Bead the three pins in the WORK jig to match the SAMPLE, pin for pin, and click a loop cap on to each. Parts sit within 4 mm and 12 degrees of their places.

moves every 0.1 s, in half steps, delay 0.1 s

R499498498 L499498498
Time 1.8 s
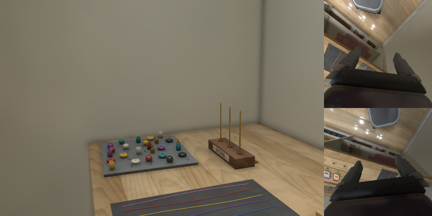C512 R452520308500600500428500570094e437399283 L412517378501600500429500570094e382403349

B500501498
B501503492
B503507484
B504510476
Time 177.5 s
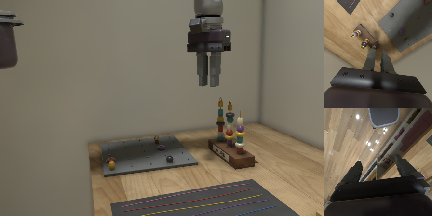C512 R444520282500600500548500588094e415400290 L530529436500600500419500558021e485423413

L441560531500466500500
L441562531500466500500
L441560531502464500500
L443560531502464500500
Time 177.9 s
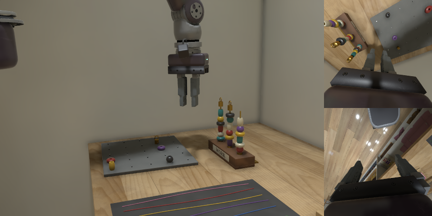C512 R444520282500600500548500588094e415400290 L518542442500600499406500535021e483429421

L441560531500466500500
L443556531500466500500
L443550529502466500500
L450540529502466500500
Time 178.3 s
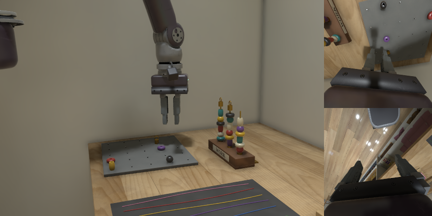C512 R444520282500600500548500588094e415400290 L506555449500600499400500510021e480437428

L459528523502466500500
L469518515502468500500
L484506508502480499500
L493500502500492500500
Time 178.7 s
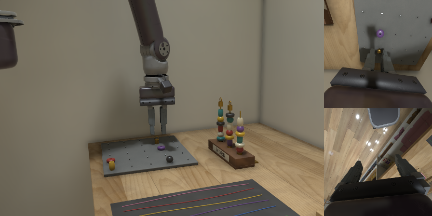C512 R444520282500600500548500588094e415400290 L497562454500600500401500485021e476442434

L498498500
L498498500500500500500
hold
hold
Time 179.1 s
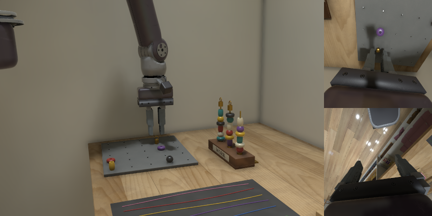C512 R444520282500600500548500588094e415400290 L496563455500600500402500482021e476442434

L499518498
L499534496
L499534498
L498522500
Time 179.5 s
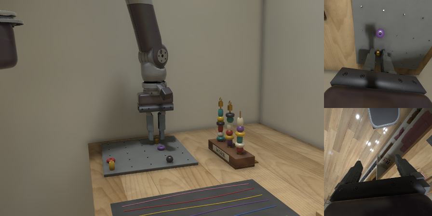C512 R444520282500600500548500588094e415400290 L496567454500600500402500482021e476445435

L498510500
hold
hold
L499498498500500500479
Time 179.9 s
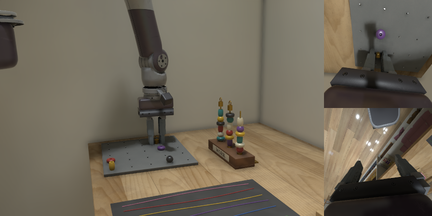C512 R444520282500600500548500588094e415400290 L496570454500600500402500482021e477448435

hold
L498498500
hold
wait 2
L498484500
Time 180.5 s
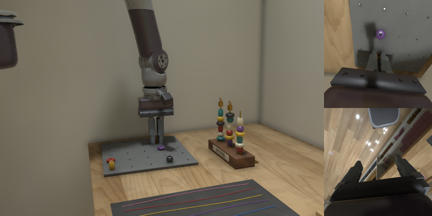C512 R444520282500600500548500588094e415400290 L496570454500600500402500482011e477448435

L500470498500502498500
L503454497500516500500
L506444491500530500500
L516436485500538500500
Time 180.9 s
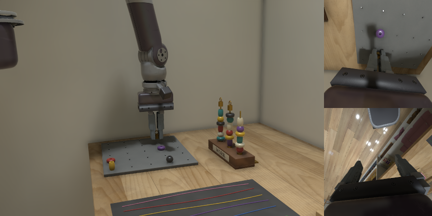C512 R444520282500600500548500588094e415400290 L497564454500600500401500486011e476443434

L524438477500538500500
L536444470500538500500
L544454464498538501500
L549462461498538501500
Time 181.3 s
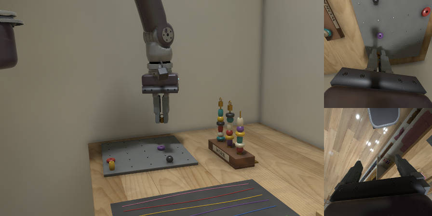C512 R444520282500600500548500588094e415400290 L502552450500600501401500514011e477433428

L551464459498538500500
L552466457500538498500
L551466459500538498500
L551466459498538500500
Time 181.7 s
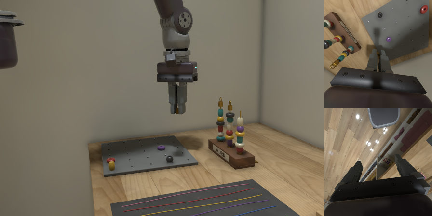C512 R444520282500600500548500588094e415400290 L513544441500600500409500541011e482429421

L550466459498538500500
L550466459500538500500
L550466459500538500500
L552468457498538500500
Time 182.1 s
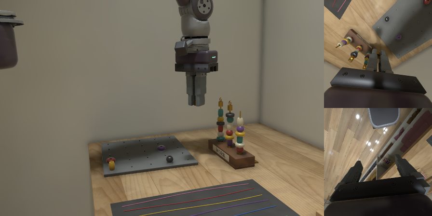C512 R444520282500600500548500588094e415400290 L525538433500600500424500565011e485426413

L552472457498538500500
L554478458498538500500
L554486456500538500500
L550496459500538498500
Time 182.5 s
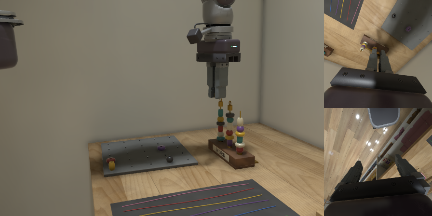C512 R444520282500600500548500588094e415400290 L536532424499600500445500583011e489427407

L542506465499538498500
L526514478499538498500
L513518489500536498500
L503512495500522498500
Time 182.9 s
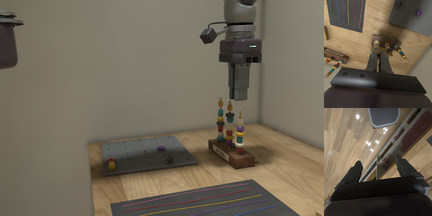C512 R445520282500600500548500588094e415400290 L546533417500600500470500596011e494432403

hold
hold
hold
hold
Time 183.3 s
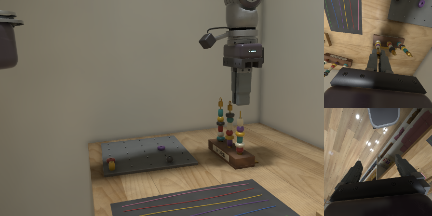C512 R444520282500600500548500588094e415400290 L546535416500600500480500598011e495433402

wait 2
L498506500
L498516500
L498516500
L498512500
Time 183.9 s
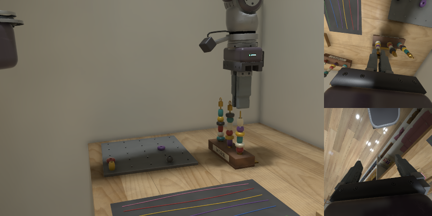C512 R444520282500600500548500588094e415400290 L547538416500600500480500598011e495435403

L496510499
L496508499
L498504500
hold
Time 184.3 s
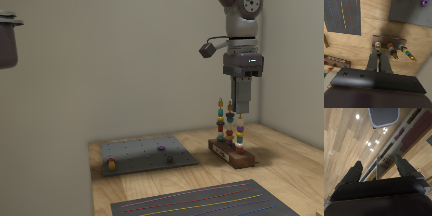C512 R444520282500600500548500588094e415400290 L546540416500600500480500598011e496437403

hold
hold
L496506499
L496516499
L496520499
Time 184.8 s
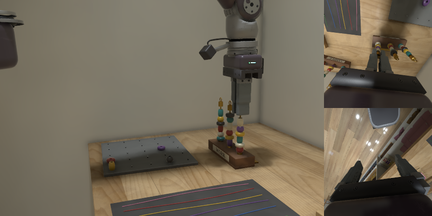C512 R444520282500600500548500588094e415400290 L547541416501600500480500598011e496437403

L494528499
L494528499
hold
hold
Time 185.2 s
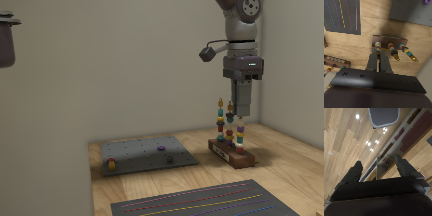C512 R444520282500600500548500588094e415400290 L547542416502600501480500598011e497439403

L494510500
L494496500
L496490499
L496486499
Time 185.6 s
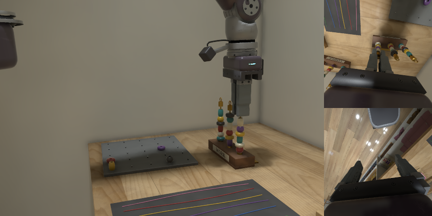C512 R445521282500600500548500588094e415400290 L547541416501600500480500598011e496438403

L494486499500500502500
hold
hold
hold
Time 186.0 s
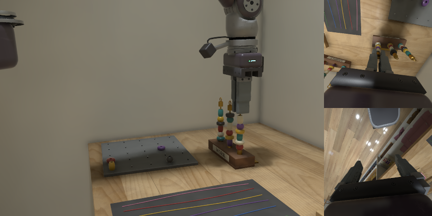C512 R444520282500600500548500588094e415400290 L547540416500600500480500598011e496437403

L498502500
L496504499500500500510
hold
L496500499
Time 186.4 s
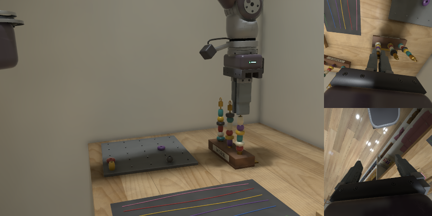C512 R445520282500600500548500588094e415400290 L547541416500600500480500598021e496437403

hold
hold
hold
L490476498
L481454495500500500540
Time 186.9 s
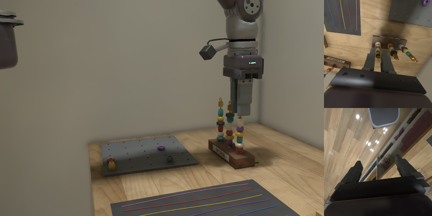C512 R445520282500600500548500588094e415400290 L547541416500600500480500598021e496438403

L463436491500500498540
L446432486501498496540
L431434489501496494533
L419448496501496494500
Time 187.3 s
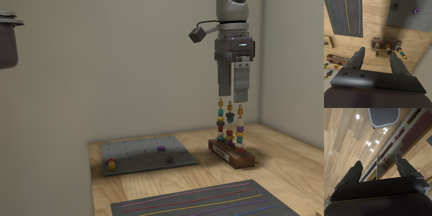C512 R444520282499600500548500588094e415400290 L540530415502600500479500598073e490424401

L408464504501498494500
L403476509501498496500
Re498500500 L404482511503496497500e449450506
L408486512503496497500
